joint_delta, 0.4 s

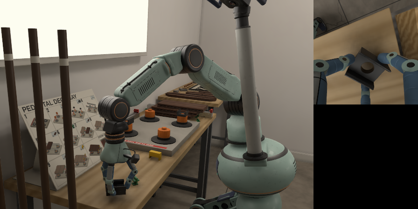R joints -60 48 67 -7 60 25, 280 552 39, -7 1 -100, 79 61 -4, 52, tips 0 -31 146, 29 16 146, -33 19 146. Torso joints 140. Base. Camera -111 1304 499, 33 -92 -22, -94 -35 5

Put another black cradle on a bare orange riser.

R528391639495475377485t500510496i484491494m517493495
